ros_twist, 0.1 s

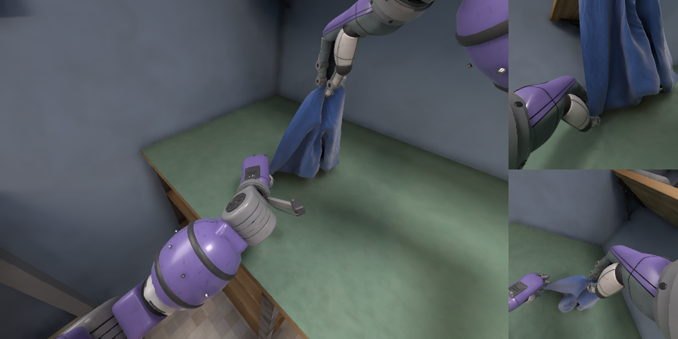R 568 -90 277, 9 3 -100, 96 27 10, 0, tips 15 42 123, 21 55 125, 4 52 124, -12 49 122. L 590 7 31, 57 -18 -80, -81 -23 -53, 9, tips 16 -36 123, 21 -59 125, 4 -61 125, -12 -60 122. Base. Head 5 42. Camera 198 7 410, 74 7 -67, 9 -100 0

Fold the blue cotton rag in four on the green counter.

right_twist: {linear: {x: 0.000, y: 0.000, z: 0.000}, angular: {x: 0.00, y: 0.00, z: 0.00}}
right_gripper: {position: 0.000}
right_thumb: {thumb_x: 0.000, thumb_y: 0.000, thumb_z: 0.000}
right_index: {index_x: 0.000, index_y: 0.000, index_z: 0.000}
right_middle: {middle_x: 0.000, middle_y: 0.000, middle_z: 0.000}
right_ring: {ring_x: 0.000, ring_y: 0.000, ring_z: 0.000}
left_twist: {linear: {x: 0.000, y: 0.000, z: 0.000}, angular: {x: 0.00, y: 0.00, z: 0.00}}
left_gripper: {position: 0.000}
left_thumb: {thumb_x: 0.011, thumb_y: -0.081, thumb_z: -0.019}
left_index: {index_x: 0.000, index_y: 0.041, index_z: -0.012}
left_middle: {middle_x: 0.000, middle_y: 0.017, middle_z: -0.002}
left_ring: {ring_x: 0.000, ring_y: 0.000, ring_z: 0.000}
cmd_vel: {linear: {x: 0.000, y: 0.000}, angular: {z: 0.00}}
head: {pan: 0.00, tilt: 0.00}
